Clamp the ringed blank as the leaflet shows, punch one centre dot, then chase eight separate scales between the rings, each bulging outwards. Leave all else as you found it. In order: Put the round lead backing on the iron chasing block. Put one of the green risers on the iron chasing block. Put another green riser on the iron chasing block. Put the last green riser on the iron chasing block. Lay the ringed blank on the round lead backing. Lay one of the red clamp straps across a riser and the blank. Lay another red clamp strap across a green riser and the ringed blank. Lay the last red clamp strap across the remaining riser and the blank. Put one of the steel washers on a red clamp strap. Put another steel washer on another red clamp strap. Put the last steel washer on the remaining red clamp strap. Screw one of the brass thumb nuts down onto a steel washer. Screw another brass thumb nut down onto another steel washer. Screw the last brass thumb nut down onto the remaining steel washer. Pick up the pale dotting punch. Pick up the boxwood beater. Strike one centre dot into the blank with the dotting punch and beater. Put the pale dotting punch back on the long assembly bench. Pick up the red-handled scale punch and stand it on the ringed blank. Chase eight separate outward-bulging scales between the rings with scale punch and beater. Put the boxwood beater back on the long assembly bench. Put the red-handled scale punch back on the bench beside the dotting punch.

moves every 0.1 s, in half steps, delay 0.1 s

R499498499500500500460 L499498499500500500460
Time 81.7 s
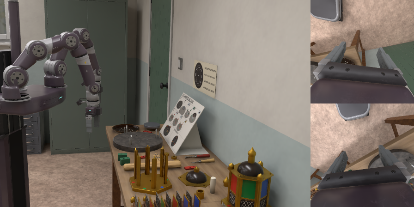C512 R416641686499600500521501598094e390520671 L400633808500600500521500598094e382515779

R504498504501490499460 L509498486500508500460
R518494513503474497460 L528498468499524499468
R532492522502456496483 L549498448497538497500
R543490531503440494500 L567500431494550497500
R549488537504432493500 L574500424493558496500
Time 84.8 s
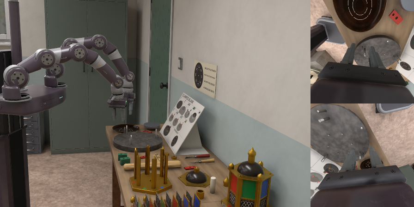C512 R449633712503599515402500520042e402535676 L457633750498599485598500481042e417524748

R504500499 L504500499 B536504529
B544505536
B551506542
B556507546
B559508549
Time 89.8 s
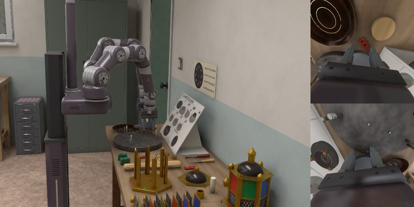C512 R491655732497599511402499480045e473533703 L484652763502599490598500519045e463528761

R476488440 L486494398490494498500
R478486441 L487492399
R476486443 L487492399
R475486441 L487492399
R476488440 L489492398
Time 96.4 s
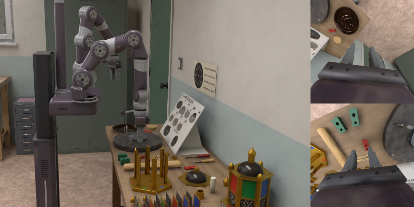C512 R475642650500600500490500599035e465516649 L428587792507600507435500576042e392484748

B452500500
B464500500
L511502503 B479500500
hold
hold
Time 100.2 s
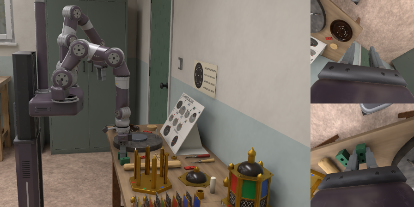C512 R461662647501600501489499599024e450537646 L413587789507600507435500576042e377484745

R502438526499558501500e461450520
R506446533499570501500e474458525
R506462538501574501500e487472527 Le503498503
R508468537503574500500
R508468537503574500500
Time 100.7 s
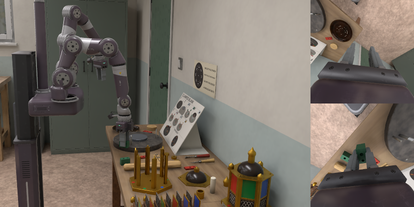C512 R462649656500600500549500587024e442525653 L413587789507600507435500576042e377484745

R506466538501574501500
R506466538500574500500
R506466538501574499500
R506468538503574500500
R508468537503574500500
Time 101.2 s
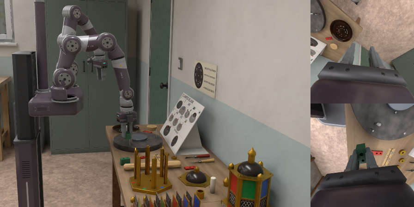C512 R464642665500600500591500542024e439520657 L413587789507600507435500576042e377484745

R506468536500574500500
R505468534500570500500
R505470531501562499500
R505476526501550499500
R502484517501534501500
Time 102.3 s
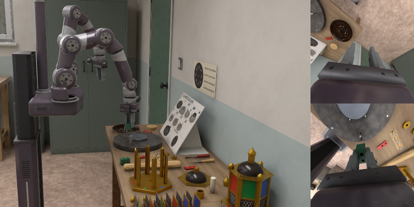C512 R467633676500600500595500470024e436516664 L413587789507600507435500576042e377484745

R508534529
R506530524501500499500
R502526514
R498522504
R497516497
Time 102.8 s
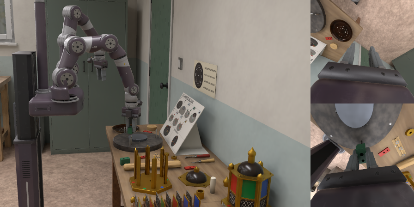C512 R469642682500600500595500470024e440523668 L413587789507600506435500576042e377484745

R499512499
R499512499
R499510499
R497510497
hold
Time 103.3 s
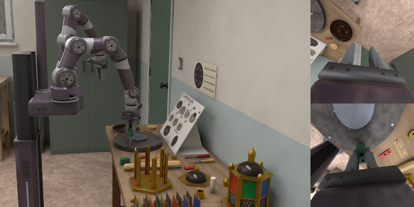C512 R469644682500600500595500470024e441524669 L413587789507600507435500576042e377483745

hold
R497492497
R496472493
R493452481
R487446469
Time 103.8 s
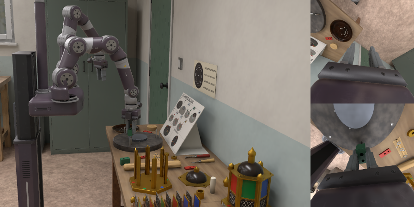C512 R468641682500600500595500470024e438520667 L413587789507600506435500576042e377484745

R487456469
R489470477
R496484487
hold
hold
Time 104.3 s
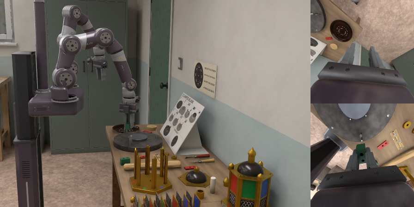C512 R466633676500600500595500470024e435514663 L413587789507600507435500576042e377484745

hold
R501512513
R506526524
R508532529
R508532526
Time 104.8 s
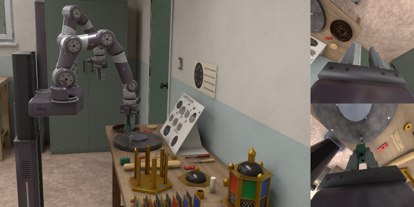C512 R467637679500600500595500470024e438519666 L413587789507600507435500576042e377484745

R504528516
R500522503
R499516499
R499512499
R499510499
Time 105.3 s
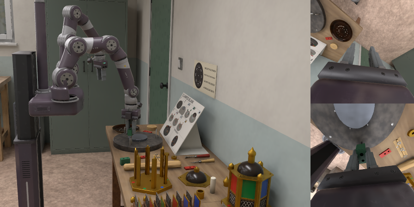C512 R468644682500600500595500470024e441524669 L413587789507600507435500576042e377484745

R497510497
R497510497
hold
hold
R497492497
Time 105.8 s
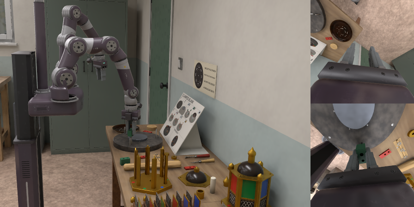C512 R468644682500600500595500470024e441524669 L413587789507600507435500576042e377484745

R496474493
R493454481
R488446470
R487454469
R489470477
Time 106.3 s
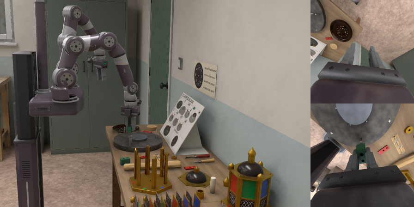C512 R467637679500600500595500470024e437518665 L413587789507600506435500576042e377484745

R496484487
hold
hold
hold
R503512511
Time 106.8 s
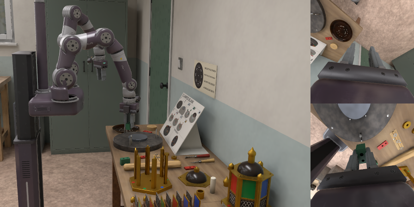C512 R466633676500600500595500470024e435514663 L413587789507600506435500576042e377484745

R506526524
R508532529
R506530524
R502526514
R500522503
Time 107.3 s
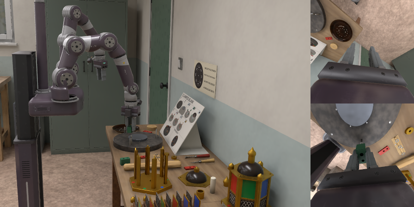C512 R468641682500600500595500470024e439522668 L413587789507600507435500576042e377484745

R499516499
R499512499
R499512499
R499510499
R499506499
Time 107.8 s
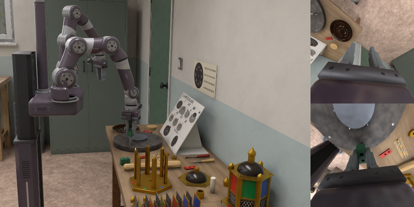C512 R468645682500600500595500470024e441525669 L413587789507600507435500576042e377484745

R499500499
hold
hold
R497514500
R497530500 L499500496500500500493
R500538500 L508508476500502500500
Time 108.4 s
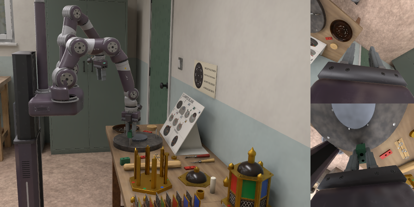C512 R468648682500600500595500470024e443528670 L413587789507600507435500576042e377484745

R500538500 L515520452500504500500
R500534500 L525530430500504500500e505508487
R500530500501500499510 L531536413499506501500e510510488
R500516500 L534540408497508500500
R497500497 L535542403497508500500
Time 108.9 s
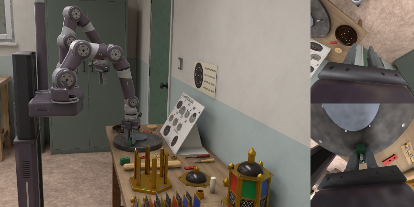C512 R468658682500600500595500470034e445536671 L419595773506600507438498578035e380485743

R497476497 L534542402497508500500
R497450497 L534542399496508501500
R503422494500498500500 L534540402496506501500
R509408486500492500500 L534542402496506498500
R525414468497480500500 L534542402496508498500
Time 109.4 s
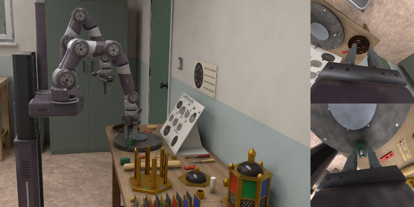C512 R469646682501600500596499471034e440524667 L428606748504600505443498582035e394489739

R542422452497468500500 L534542399496508501500
R553432439497460500500 L534542402496508501500
R558434434497456497500 L535542400496508498500
R557436432497456497500 L534542402496508498500
R550434431496454498500 L531542402496506501500
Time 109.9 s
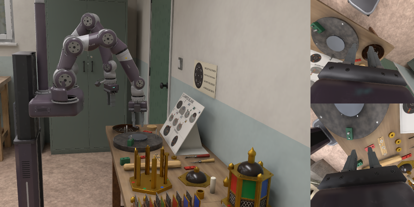C512 R482627668502600500600498503034e439513656 L437618723503600504449498586035e410497725

R532434426494450497500 L532542403496506501500
R512434420494448497500 L532542403496508501500
R484440419494448497500 L531542405496508501500
R460444423493450498500 L532540406496506498500
R441450426494452500500 L532540406496506498500
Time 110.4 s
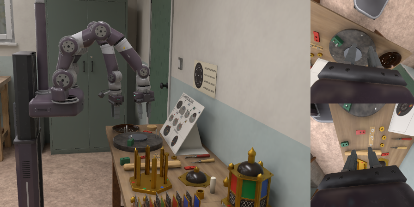C512 R485610648506600499588496548034e429503645 L446629697501600503455498589035e420510708

R434454430494456500500 L532540406496508501500
R430456432494456500500 L532540412496508501500
R428456433494456500500 L532538417497506500500
R428458433493458501500e444454484 L523528434497504500500e507552466
R427456432493458501500e451452489 L515518452497504500500e499542482
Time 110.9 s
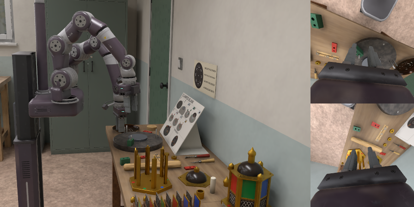C512 R468598629508600498561496579034e411493640 L455640673500600502461498592035e425525695

R430458434493458501500 L509508478e500520492
R434462442494460500500
R446470455496468501500
R461480468496478501500 L499500501
R481488483
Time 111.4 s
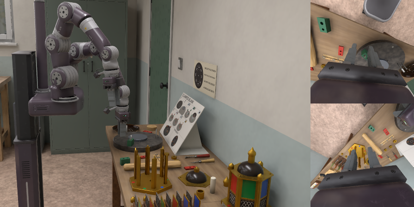C512 R453589614510599498531498595034e398487640 L456642669500600501462499592035e425528694

hold
R497498500
hold
hold
hold
L497498503
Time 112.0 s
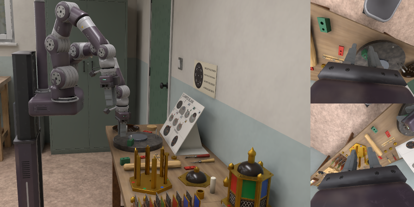C512 R451588613510599497529500596034e398487640 L456642669500600500462500592035e425528694

R497498503
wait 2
B500499500
B500492500
L499498501 B500479500
B500465500
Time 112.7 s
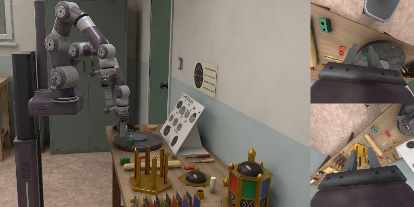C512 R452587611510599497529500596034e399487636 L457642667500600500462500592035e426528690

R500502489501498501500 B501454500
R502504487 B501448499
B500448499
B500452500
B500461500
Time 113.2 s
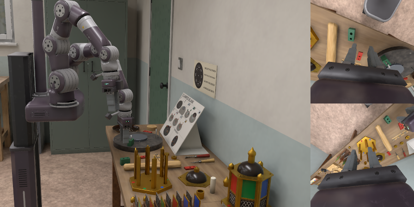C512 R458588582509600498528499596034e405487611 L463642639500600501462499593035e432528665

B500473500
B500488500
hold
hold
hold
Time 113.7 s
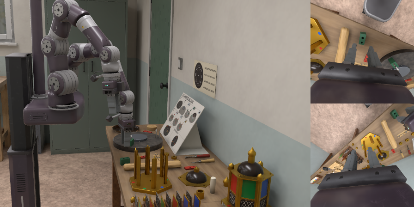C512 R459588577509600497528500596034e405487604 L464642633500600500462500592035e433528658

hold
hold
hold
hold
hold
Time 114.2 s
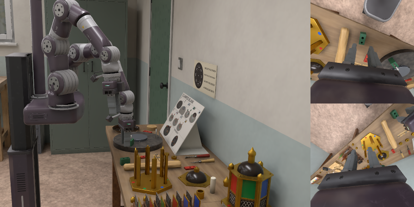C512 R459588576509600498528500596034e406487604 L465642633500600501462499593035e433528658

hold
L497518500
L496540498
L494560500
L497568500
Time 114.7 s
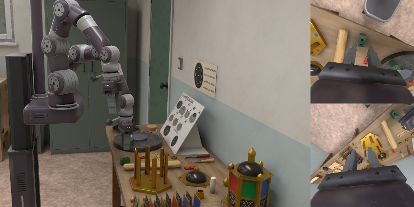C512 R459588576509600498528500596034e406487604 L464650633499600501462499593035e435534656

L497566503
L497556503
L496544501
L497532500
L499516501
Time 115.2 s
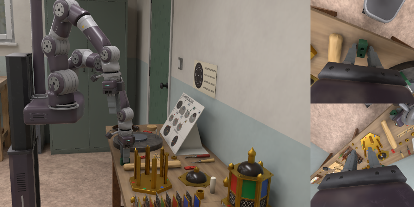C512 R459588577509600497528500596034e406487604 L464664633500600501462499592035e438546654

hold
L499498501
L499498501499498499465
hold
L497498503500500500500
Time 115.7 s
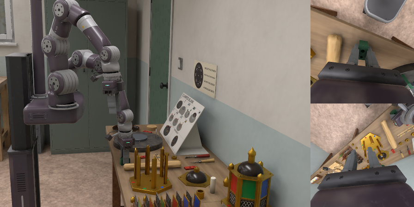C512 R459588577509600497528500596034e406487604 L464665633500600500461500592024e438547654

hold
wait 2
L499474501
L496452507500496500500
L482444531500482500500
L466452560500468500500
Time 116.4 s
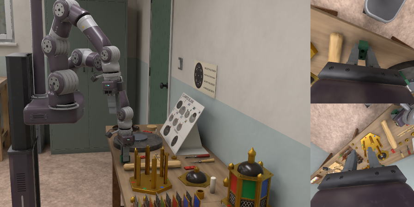C512 R459588577509600497528500596034e406487604 L464660633500600500460500592024e437542655

L457462579500458500500
L454470588501452501500
L451474591501450501500
L451476591501448501500
L452476589500450500500
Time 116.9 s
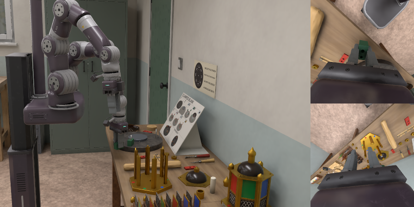C512 R459588577509600498528500596034e406487604 L453650653500600500429500570024e435527666

L452476592500450500500
L461476595501448501500
Re500498500 L470474600501446501500e482474577
Re500496500 L483474601501446501500e471478586
L493474603500446500500e476480586
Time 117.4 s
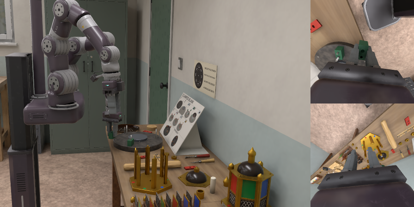C512 R459588577509600498528500596034e406487604 L442644681500600500403500525024e431517687

L507474603500448500500e488482583
L517476602501450501500e492484579
L521478604501448501500
L523476602503450500500
L524476601503450500500
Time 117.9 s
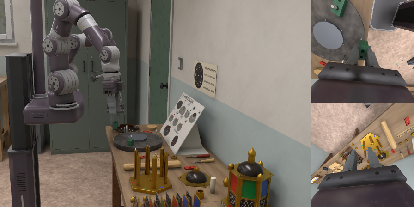C512 R459588577509600498528500596034e407486604 L446638707499600499403499477024e428513708

L523476600501450499500
L521476598501452499500
L520478591503456500500
L515484571503464500500
L511488550503476500500
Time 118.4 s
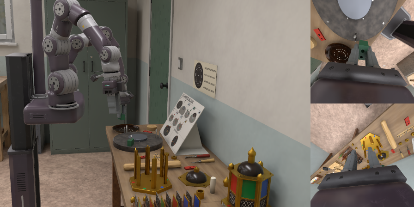C512 R459588577509600497528500596034e407486604 L452632732500600499421500439024e426512722

L505492526501488501500
L503494509500496500500
hold
hold
hold
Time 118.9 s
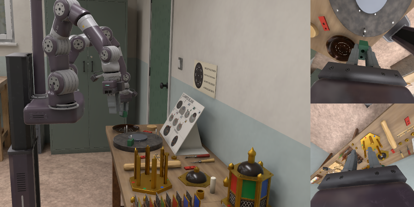C512 R459588577509600497528500596034e407486604 L453632736500600500426500433024e425512723

hold
L499498499
L499498496
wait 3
L507512487
L518526475
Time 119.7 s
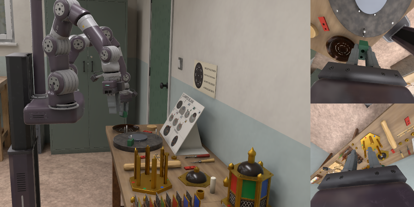C512 R459588577509600497528500596034e407486604 L454633735500600500426499433024e427513723

L522532471
L519532474
L512528483
L503522492
L499516499
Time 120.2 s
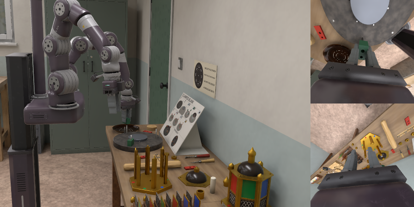C512 R459588577509600497528500596034e407486604 L458641730499600500426499433024e433520721

L497512500
L497512500
L497510500
L497510500
hold
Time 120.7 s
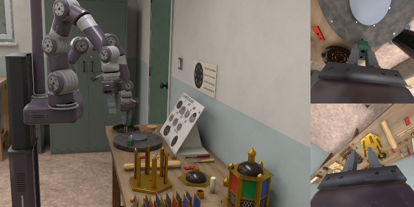C512 R459588577509600497528500596034e407486604 L458643730500600500426500433024e434522721

hold
L497492500
L496472504
L488452514
L475446521
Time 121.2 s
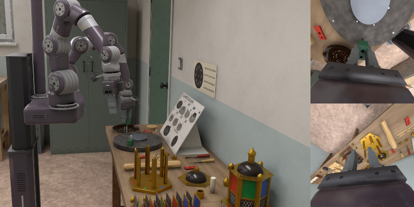C512 R460588577509600497528500596034e407486604 L458640730500600500426500433024e433520721

L475454521
L483470517
L493484510
hold
hold
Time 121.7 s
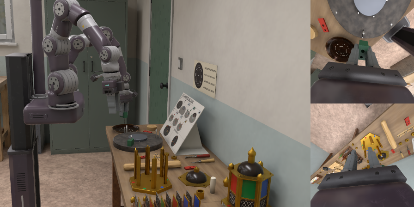C512 R459588577509600497528500596034e407486604 L454632734500600500426499433024e426512722

hold
L506512489
L515528481
L519534479
L517532481
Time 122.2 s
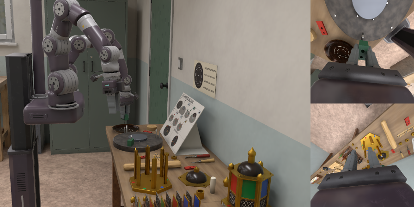C512 R459588577509600497528500596034e407486604 L457637731499600500426499433024e430517721

L510528488
L503522494
L496516498
L496512498
L497510500
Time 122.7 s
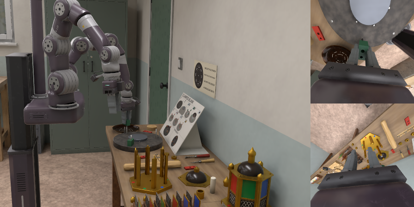C512 R459588577509600497528500596034e407486604 L458643730499600500426499433024e434522721

L500510500
L500508500
hold
hold
hold
L499512499
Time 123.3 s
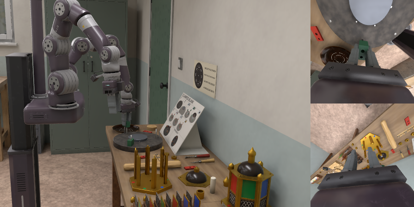C512 R459588577509600497528500596034e407486604 L458645730499600500426499433024e435523722

L499530499
L499538499
L500538500
L499534499
L499530499501498499510
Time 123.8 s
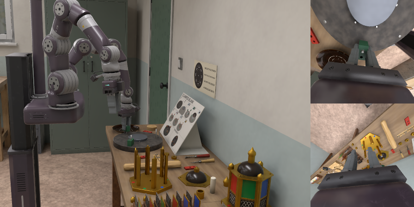C512 R459588577509600497528500596034e407486604 L458654730499600500426499433024e439531723

L499516499
L499504499
hold
L497494500
L497472500
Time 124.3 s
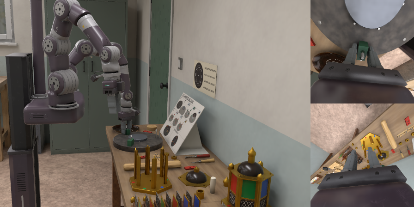C512 R459588577509600497528500596034e407486604 L458657730500600500426500432034e439533723

L500446500500502500500
L501426501500514500500
L503420503503528500508
L508440506506550500500
L515468510507568502500
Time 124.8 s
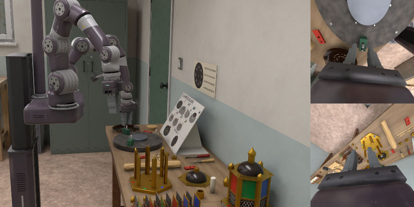C512 R459588577509600497528500596034e407486604 L459642730501600502417502444042e433520720

L518486510507578502500
L520492509507578502500
L521494510508578500500
L518494510508578500500
L517494509508578500500
